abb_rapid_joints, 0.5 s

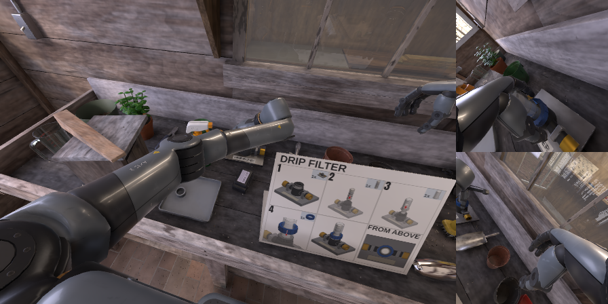R joints 53 77 -35 95 85 -68 7, 653 -347 324, 1 0 -100, 93 37 1, 55, tips 17 11 124, 27 83 125, 6 83 125, -16 83 121. L joints 68 11 -66 45 36 -98 120, 700 102 89, 0 -1 -100, -28 -96 1, 73, tips 17 -2 124, 28 -91 125, 6 -91 124, -17 -91 121. Torso joints 735. Base. Head 16 47. Camera 127 23 629, 66 19 -73, 28 -96 0
T_ROB_R: MoveAbsJ [52.9,77.4,-34.7,94.8,85.0,-67.7,6.7], vmax, fine, tool0;
T_ROB_R: g_MoveTo 55.5;
T_ROB_R: Set_thumb [16.7,10.9,123.7];
T_ROB_R: Set_index [26.8,82.9,124.5];
T_ROB_R: Set_middle [5.6,82.9,124.7];
T_ROB_R: Set_ring [-15.8,82.8,120.6];
T_ROB_L: MoveAbsJ [68.2,11.2,-65.6,45.5,36.4,-98.0,119.8], vmax, fine, tool0;
T_ROB_L: g_MoveTo 72.7;
T_ROB_L: Set_thumb [17.2,-2.1,123.7];
T_ROB_L: Set_index [27.6,-91.2,124.9];
T_ROB_L: Set_middle [5.6,-91.4,124.4];
T_ROB_L: Set_ring [-16.5,-91.1,121.1];
Set_torso [734.6];
Set_base [0.0,0.0,0.0];
Set_head [16.0,47.0];

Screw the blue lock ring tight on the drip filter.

T_ROB_R: MoveAbsJ [52.8,77.4,-34.7,94.8,85.0,-67.7,6.6], vmax, fine, tool0;
T_ROB_R: g_MoveTo 55.8;
T_ROB_R: Set_thumb [16.8,10.7,123.7];
T_ROB_R: Set_index [26.4,83.0,124.5];
T_ROB_R: Set_middle [5.6,83.4,124.7];
T_ROB_R: Set_ring [-16.1,82.8,120.6];
T_ROB_L: MoveAbsJ [68.4,10.9,-65.7,45.0,36.5,-97.9,119.6], vmax, fine, tool0;
T_ROB_L: g_MoveTo 46.8;
T_ROB_L: Set_thumb [17.3,-15.9,123.8];
T_ROB_L: Set_index [26.3,-77.1,124.9];
T_ROB_L: Set_middle [5.6,-76.5,124.4];
T_ROB_L: Set_ring [-15.3,-76.5,121.1];
